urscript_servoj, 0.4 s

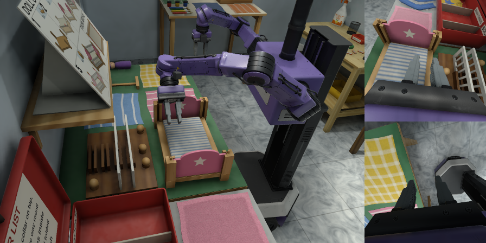R joints 115 92 90 127 -19 -143 -1, 350 -370 122, 0 0 -100, -100 -9 0, 43. L joints 132 10 39 75 49 139 76, 561 273 175, -6 82 -57, 100 8 0, 26. Torso joints 543. Base. Camera 662 1028 793, -13 -76 -63, -99 13 5
servoj([2.0121, 1.6108, 1.5691, 2.2201, -0.3245, -2.4998, -0.0157]) # right
rq_move(137) # right
servoj([2.3105, 0.1686, 0.6734, 1.3050, 0.8604, 2.4321, 1.3276]) # left
rq_move(183) # left
set_torso([0.543])
set_base([0.000, 0.000, 0.0000])

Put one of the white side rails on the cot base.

servoj([2.3011, 0.1611, 0.6589, 1.2738, 0.8680, 2.4481, 1.3164]) # left
set_base([0.000, 0.000, -0.0002])
